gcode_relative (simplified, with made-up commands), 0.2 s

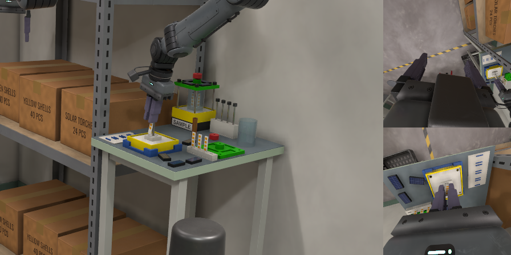R 176 -129 884, 18 10 -98, 84 50 20, 11. L 392 279 1072, 0 0 -100, 0 -100 0, 94. Base. Camera -1610 219 1339, 94 -25 -25, -24 -97 8

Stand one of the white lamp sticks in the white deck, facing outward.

T1 G91 G1 X0.8 Y-0.6 Z-0.5 A0.1 B-0.2 C0.0 S6.6
